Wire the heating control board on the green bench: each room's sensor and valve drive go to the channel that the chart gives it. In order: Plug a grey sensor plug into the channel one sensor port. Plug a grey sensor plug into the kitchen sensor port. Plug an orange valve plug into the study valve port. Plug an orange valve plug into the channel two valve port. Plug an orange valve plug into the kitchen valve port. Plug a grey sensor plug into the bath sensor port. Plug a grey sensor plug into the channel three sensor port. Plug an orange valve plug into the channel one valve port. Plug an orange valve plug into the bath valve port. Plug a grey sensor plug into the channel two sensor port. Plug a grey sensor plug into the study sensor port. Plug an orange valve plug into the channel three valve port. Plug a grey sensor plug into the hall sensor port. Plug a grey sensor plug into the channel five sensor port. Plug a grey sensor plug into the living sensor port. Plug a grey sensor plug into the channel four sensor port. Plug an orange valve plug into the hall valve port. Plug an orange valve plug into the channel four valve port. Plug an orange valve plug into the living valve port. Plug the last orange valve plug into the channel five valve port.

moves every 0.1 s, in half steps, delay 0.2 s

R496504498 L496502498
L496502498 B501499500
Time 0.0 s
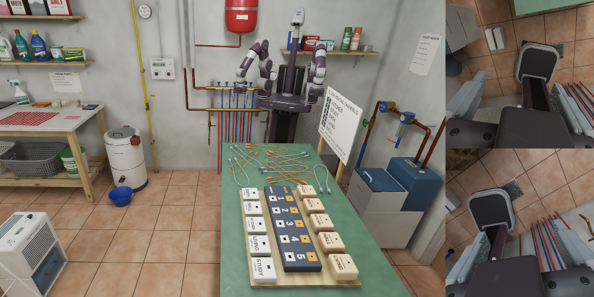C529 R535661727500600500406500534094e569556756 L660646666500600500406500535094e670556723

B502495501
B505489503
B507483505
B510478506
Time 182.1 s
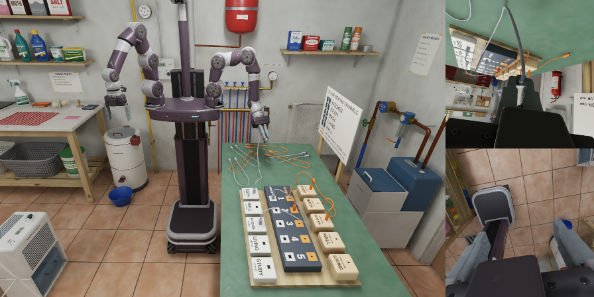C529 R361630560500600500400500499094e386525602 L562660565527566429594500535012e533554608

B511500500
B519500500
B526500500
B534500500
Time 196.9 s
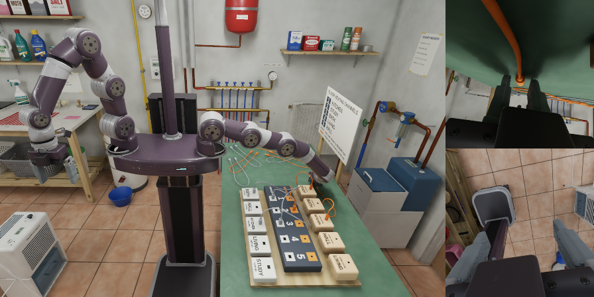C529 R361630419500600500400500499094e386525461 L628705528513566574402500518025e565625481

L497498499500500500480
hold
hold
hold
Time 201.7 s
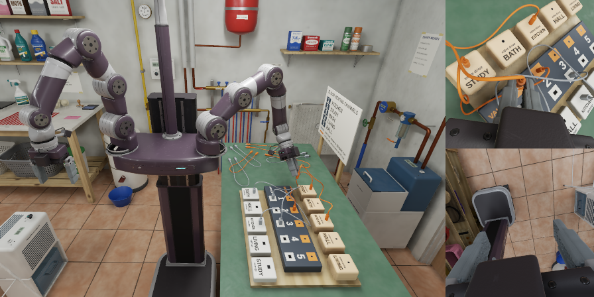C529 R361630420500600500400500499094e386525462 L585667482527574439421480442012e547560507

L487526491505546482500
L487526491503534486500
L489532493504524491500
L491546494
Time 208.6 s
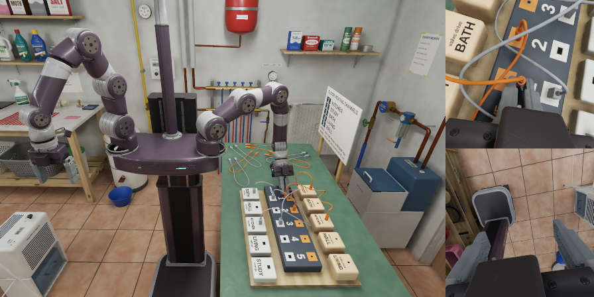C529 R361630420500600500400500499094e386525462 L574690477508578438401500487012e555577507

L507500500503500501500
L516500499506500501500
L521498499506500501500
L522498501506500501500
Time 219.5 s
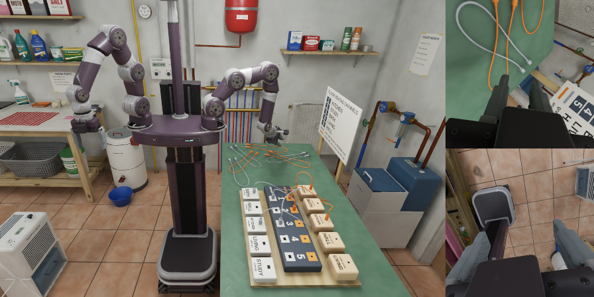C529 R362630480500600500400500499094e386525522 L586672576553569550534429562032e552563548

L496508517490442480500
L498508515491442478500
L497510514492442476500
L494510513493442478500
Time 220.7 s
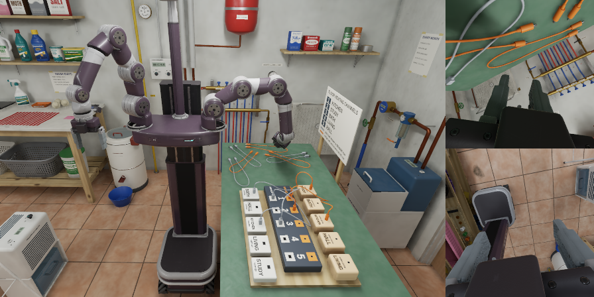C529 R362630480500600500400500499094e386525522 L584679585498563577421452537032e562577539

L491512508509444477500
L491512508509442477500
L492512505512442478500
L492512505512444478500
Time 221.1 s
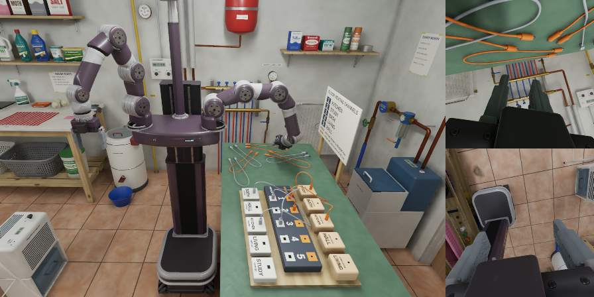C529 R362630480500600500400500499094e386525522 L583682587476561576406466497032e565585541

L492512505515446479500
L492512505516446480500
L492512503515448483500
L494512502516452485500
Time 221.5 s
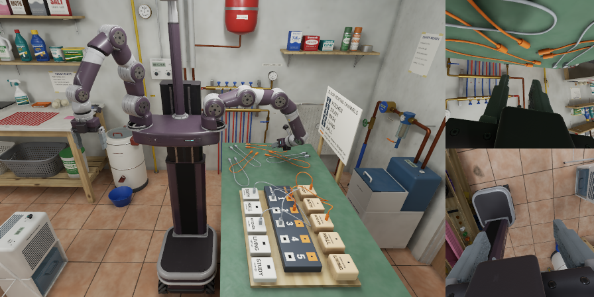C529 R362630480500600500400500499094e386525522 L582685588455559567412483456032e567594544

L493510500514460489500
L494512502512468493500
L497530507507482496500
L499550513503494498500
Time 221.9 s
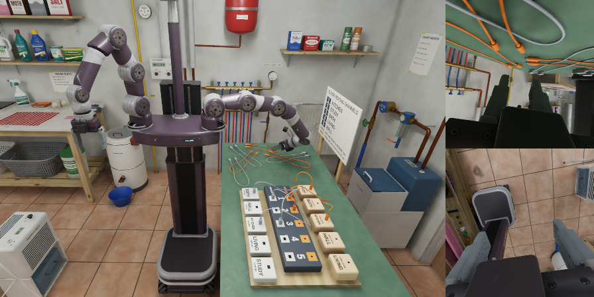C529 R362630480500600500400500499094e386525522 L581687589442558557428496430032e567605548

L499538510
L498514504
hold
hold
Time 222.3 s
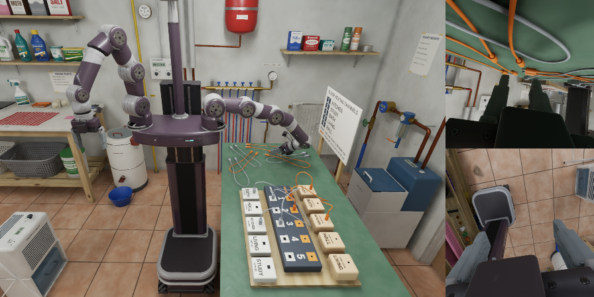C529 R362630480500600500400500499094e386525522 L581695590438557553435500424032e565618550

L485508514499500498495
L470518528
L467522530
L474520523
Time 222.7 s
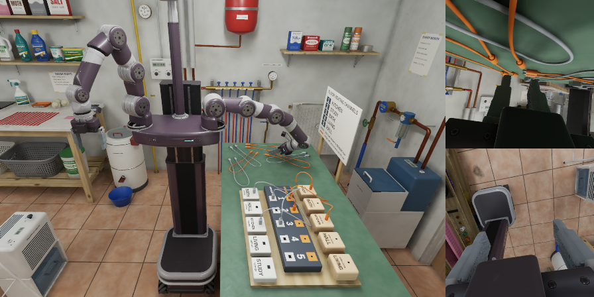C529 R362630479500600500400500499094e386525522 L579697593438558553435500424027e565617551

L482520513
L488518507
L493516504
L495514503502500499493
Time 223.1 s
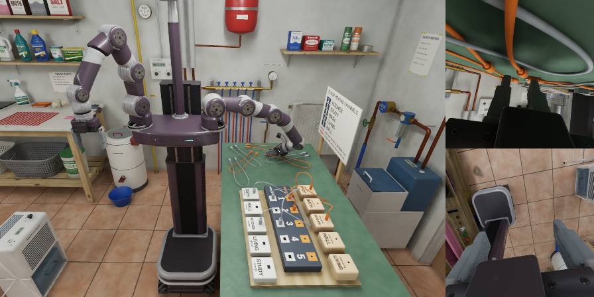C529 R362630480500600500400500499094e386525522 L574702597438558553435500424027e564618554

hold
L497500499500500500480
hold
hold
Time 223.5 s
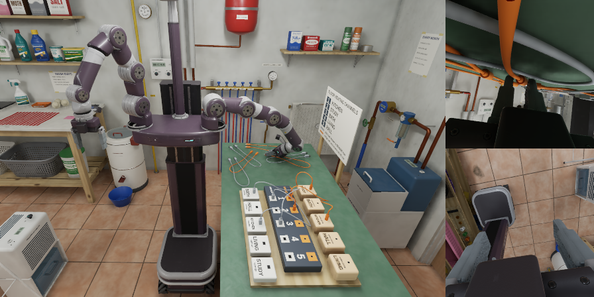C529 R362630480500600500400500499094e386525522 L574704598438557554435500424012e563621555

hold
L499492498
L498456494
L501414487
L505380482498504501500
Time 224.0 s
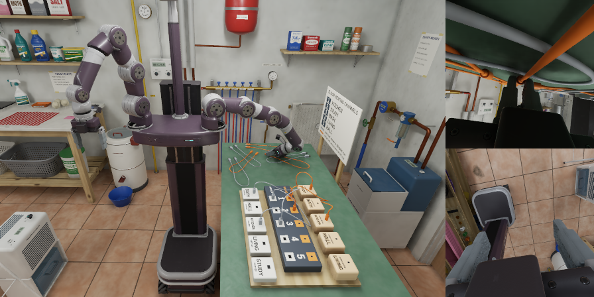C529 R362630480500600500400500499094e386525522 L574704598438557554435500424012e563621555

L512366481494512506500
L524384482489528512500
L537414484485542517500
L547446485481554522500
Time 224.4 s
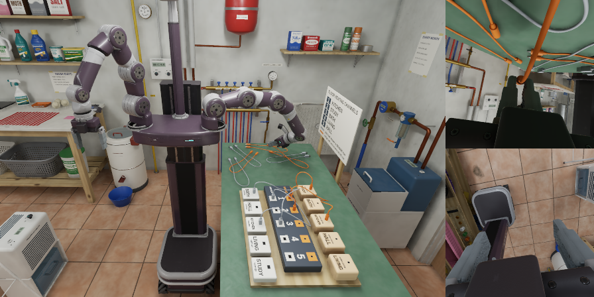C529 R362630480500600500400500499094e386525522 L575682595441558556431498428012e565597553

L551470484480560524500
L554486480481564526500
L554494478484564527500
L554498473487562527500
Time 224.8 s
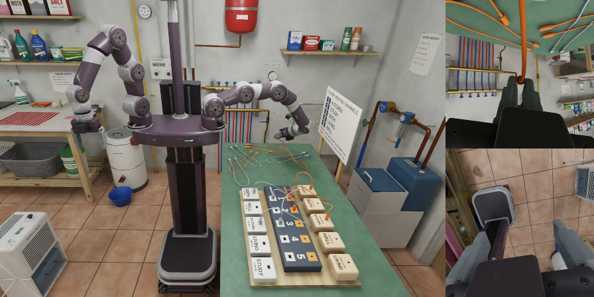C529 R362630480500600500400500499094e386525522 L583670592452559565413482453012e565585546

L554498469487562527500
L553498464488564529500
L552498463490564530500
L550498459493562530500
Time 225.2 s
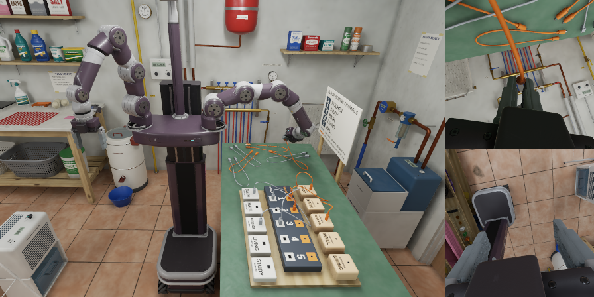C529 R362630480500600500400500499094e386525522 L597669586476559577410457505012e565583539

L549498455496562531500
L546498450497562533500
L544498446500562533500
L543496445501562532500
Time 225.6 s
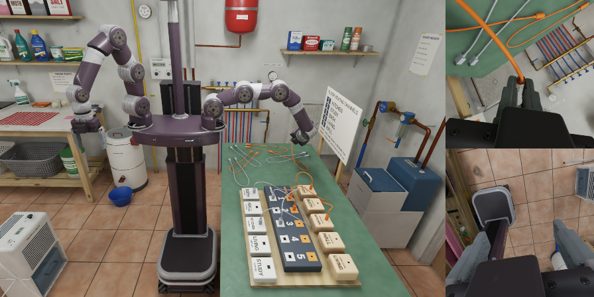C529 R362630480500600500400500499094e386525522 L608669577498560580434439545012e565581533

L539498442504562533500
Re500502500 L535498440506562532500e499486472
L533498437506562532500
L531500433509560532500
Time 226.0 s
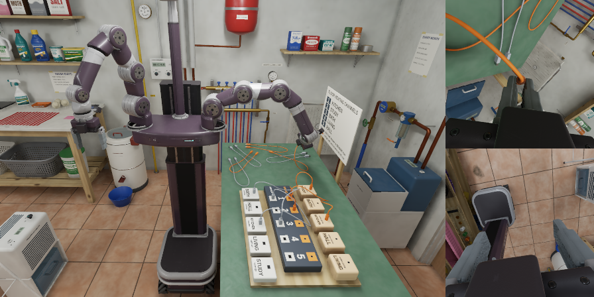C529 R362630480500600500400500499094e386525522 L616669567517561577471428563012e563579526

L527498431510560531500
L524498428512562530500
L521498428514562529500
L515498427515562528500
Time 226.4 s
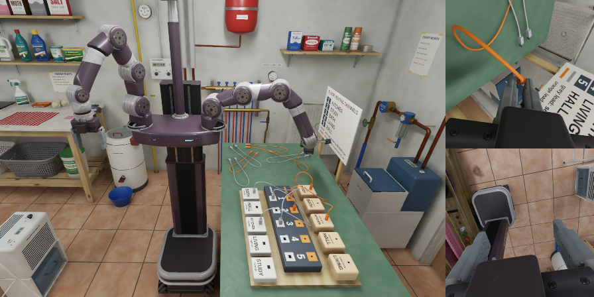C529 R362630480500600500400500499094e386525522 L623669553535563569519423561012e562577520

L511498424517562527500
L509498424519562526500
L506498423519562526500
L500496422520562525500
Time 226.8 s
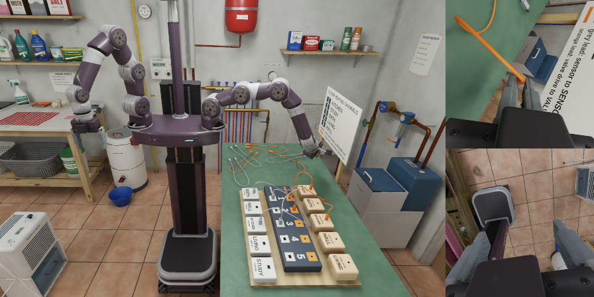C529 R362630479500600500400500499094e386525522 L627669537550565557558426534012e560574514

L495496421522562524500
L490498421521562522500
L486498421523562521500
L483498424524562520500
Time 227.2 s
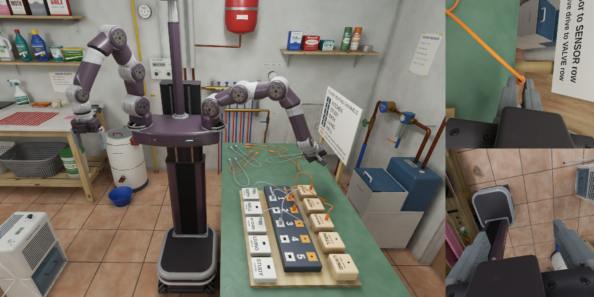C529 R362630479500600500400500499094e386525522 L628669518561568540578439485012e557572509

L480498423523564518500
L475500423525564517500
L469500425526562515500
L466500427525562513500
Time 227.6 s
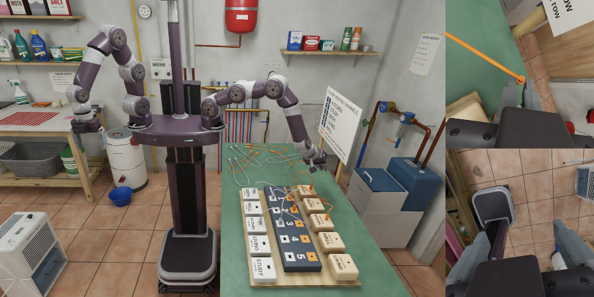C529 R362630479500600500400500499094e386525522 L625669501566572522568457441012e554569504

L462500429525564513500
L460500436525560513500
L458500441524556511500
L461500446520554509500
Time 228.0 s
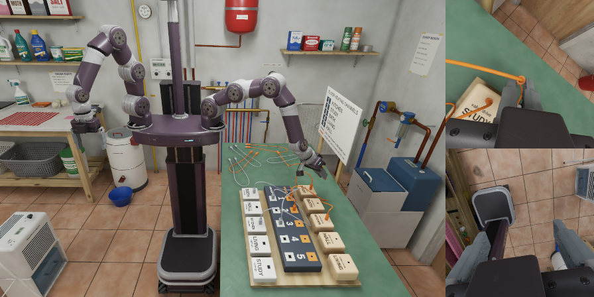C529 R362630479500600500400500499094e386525522 L619670487565575508541475412012e550566500

L462504451519550507500
L468518456515542505500
L474534459512532504500
L487550468507520503500
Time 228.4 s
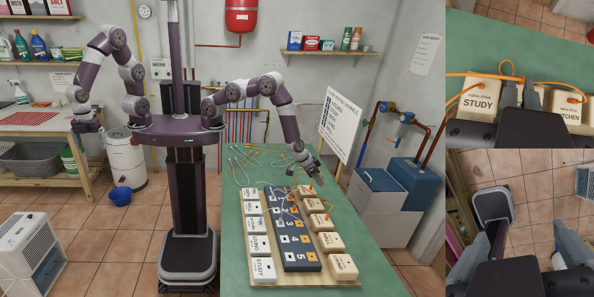C529 R362630479500600500400500499094e386525522 L610671473560580494498494400012e547564496

L496552474
L499534487500502500500
hold
L498496501499500498500
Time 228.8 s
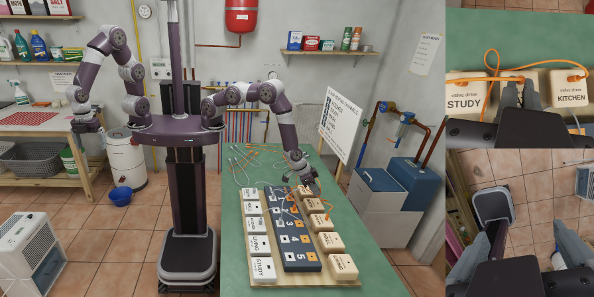C529 R362630479500600500400500499094e386525522 L607680466556582489481500402012e548572492

L498496504
hold
hold
hold
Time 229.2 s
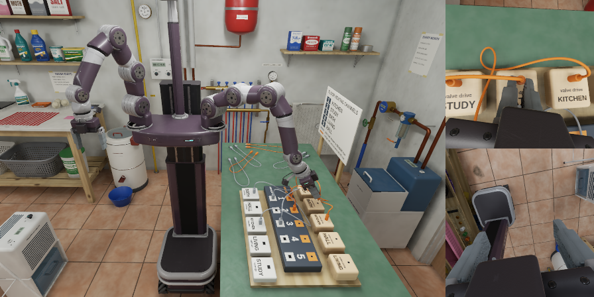C529 R362630479500600500400500499094e386525522 L607682465557582489481500402012e548573491

hold
L499496503
hold
L498496504
hold
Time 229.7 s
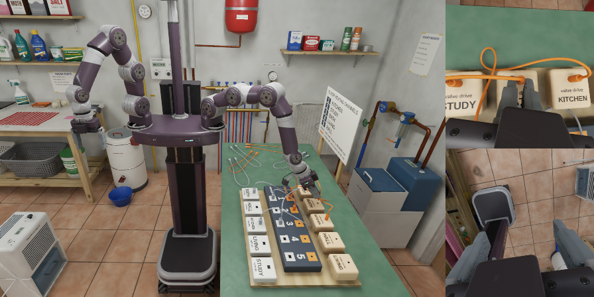C529 R362630479500600500400500499094e386525522 L607682465557582489481500402012e548573491

hold
hold
L498500501
L498504501501500502500
L501508502502500503500
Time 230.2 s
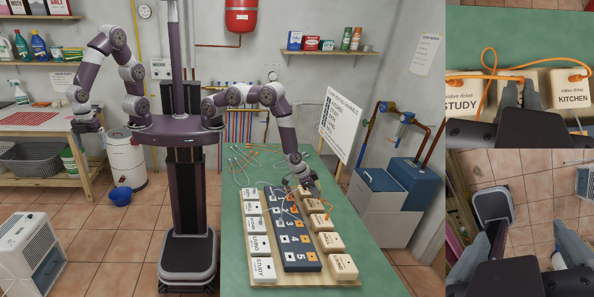C529 R362630479500600500400500499094e386525522 L607682466557582489481500402012e548573491

L501510502500500504500
L498510501500500504500
L498506501
L498504501
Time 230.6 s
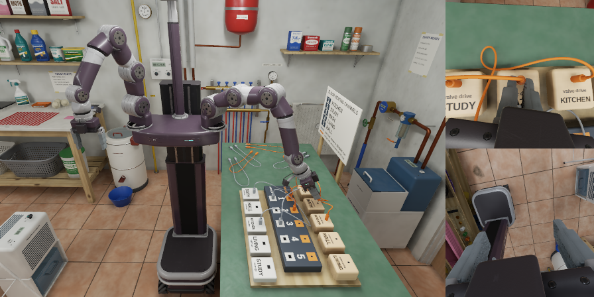C529 R362630479500600500400500499094e386525522 L607684466555583490481501402012e549575491

L498506501
L498508501
L497508502
L497510502
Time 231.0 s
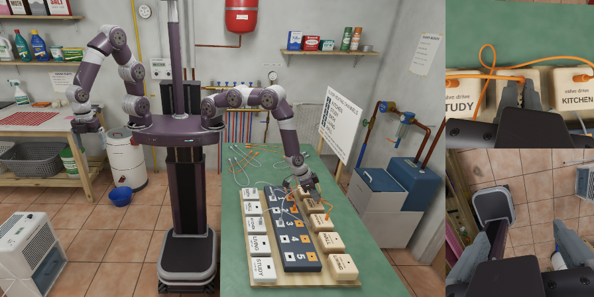C529 R362630479500600500400500499094e386525522 L607686465554584490481501402012e549576491

L497512502
L497514502
L497514502
L497516502
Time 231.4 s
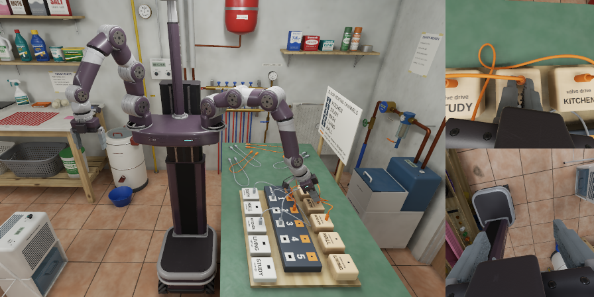C529 R361630479500600500400500499094e386525522 L607687465555583490481501402012e549578490

L497518502
L495520503
hold
L498518504
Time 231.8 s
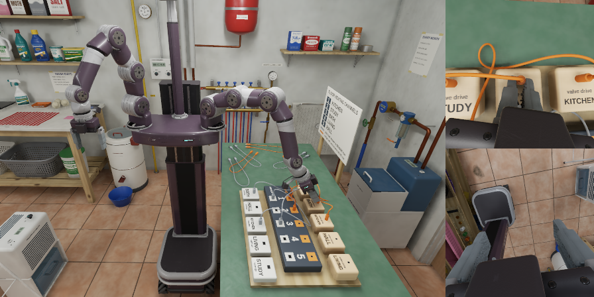C529 R361631480500600500400500499094e386525522 L607687465556582490481501402012e549579490

hold
hold
hold
L497506502
